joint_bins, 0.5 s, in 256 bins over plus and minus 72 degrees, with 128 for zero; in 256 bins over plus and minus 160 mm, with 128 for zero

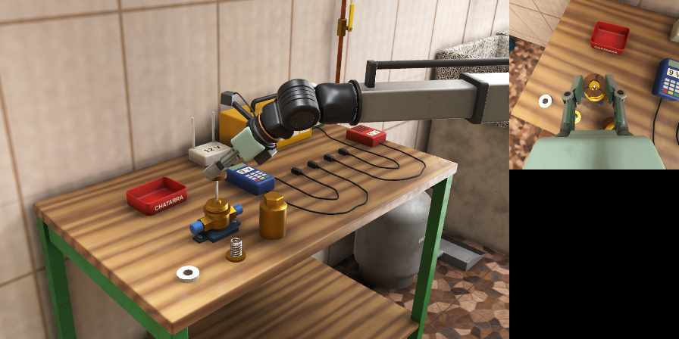R joints -54 90 204 204 -30 -52 -136, 710 765 153, 68 26 -69, 36 -93 0, 37. Torso joints 585. Camera -34 1407 602, 64 -64 -42, -70 -71 2

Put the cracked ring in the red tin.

133 128 147 147 132 128 124 0 128
